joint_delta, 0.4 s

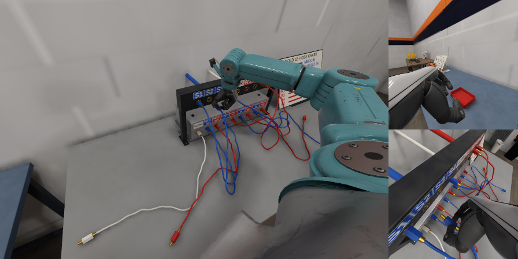R joints 70 78 -65 93 71 -86 126, 464 -510 1047, 34 38 -86, -22 -86 -47, 4, tips 19 33 106, 18 59 108, 7 45 62. L joints -32 38 38 134 22 -50 79, 394 475 1063, 67 -21 -71, -52 -81 -25, 17, tips 17 -25 106, 17 -70 107, 6 -44 74. Torso joints 385. Base. Head -42 42. Camera 106 -56 1448, 55 -50 -67, -67 -74 0

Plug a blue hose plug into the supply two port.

R547452468415507480438496t501511495i503488493m500500501 L500499498499499501500499t500500500i500500500m500500500 T501 E501500
